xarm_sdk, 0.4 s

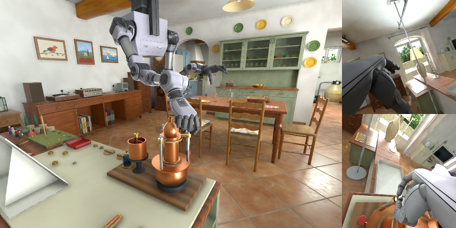R 680 -329 240, 1 -1 -100, 96 -27 1, 6, tips 15 31 108, 22 59 109, 5 45 65, -12 42 57, -28 39 52. L 456 249 426, 66 -26 -71, -75 -13 -65, 96, tips 15 12 123, 26 -105 124, 5 -106 125, -16 -106 122, -40 -102 103. Base. Camera 1056 -781 467, -69 68 -25, 70 71 -1
right.set_servo_cartesian([680.4, -328.6, 240.4, 179.3, 0.2, 74.3])
right.set_gripper_position(52)
right.move_thumb(15.1, 30.7, 107.7)
right.move_index(21.9, 58.5, 108.8)
right.move_middle(5.0, 44.7, 64.7)
right.move_ring(-11.6, 41.9, 57.3)
right.move_little(-27.5, 39.2, 52.0)
left.set_servo_cartesian([456.5, 248.6, 426.1, -137.4, -16.3, -94.7])
left.set_gripper_position(850)
left.move_thumb(15.0, 12.0, 123.1)
left.move_index(25.9, -105.4, 124.4)
left.move_middle(5.0, -106.2, 125.3)
left.move_ring(-16.1, -106.3, 121.7)
left.move_little(-39.7, -102.0, 103.2)
base.move(0.0, 0.0, 0.0)

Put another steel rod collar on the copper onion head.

right.set_servo_cartesian([680.7, -328.8, 233.6, 179.2, 0.2, 74.3])
right.set_gripper_position(0)
right.move_thumb(16.6, 34.8, 106.5)
right.move_index(21.9, 54.7, 106.6)
right.move_middle(5.0, 44.8, 64.7)
right.move_ring(-11.4, 41.1, 58.1)
right.move_little(-27.1, 38.5, 52.6)
left.set_servo_cartesian([456.6, 248.6, 426.2, -137.4, -16.4, -94.7])
